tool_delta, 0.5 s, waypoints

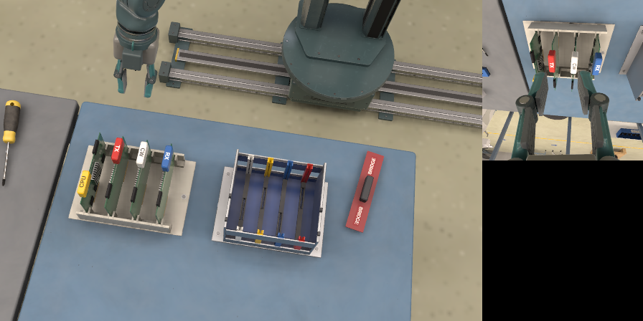R -160 923 527, -13 97 -22, 99 11 -11, 36. Base. Camera 1182, 4 92 38, 100 -4 0

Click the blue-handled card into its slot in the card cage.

R468524516490482606500
